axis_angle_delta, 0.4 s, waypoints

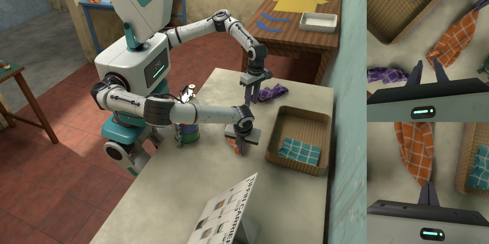R 557 -85 27, 1 28 -96, 100 -3 0, 2. L 533 160 98, 0 0 -100, -55 -84 0, 36. Base. Camera 661 -837 855, -33 67 -66, 92 39 -6

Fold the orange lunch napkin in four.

right position: 0.0 0.0 0.0; gripper: 0.0
left position: -1.4 -0.3 0.1; rotation: 0.01 -0.02 -1.00 13.2
base: 0.0 0.0 0.0
